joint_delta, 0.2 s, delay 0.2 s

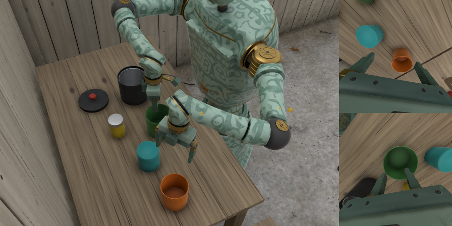R joints 115 5 -98 94 132 -96 151, 444 56 141, 0 4 -100, 57 82 3, 49. L joints 101 56 -73 104 133 -127 119, 522 303 185, 11 2 -99, -45 89 -3, 110. Torso joints 237. Base. Camera 866 805 1090, -35 -54 -76, -84 55 0

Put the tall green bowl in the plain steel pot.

R493456487456502493501500 L519488495335562430469500 B500500500
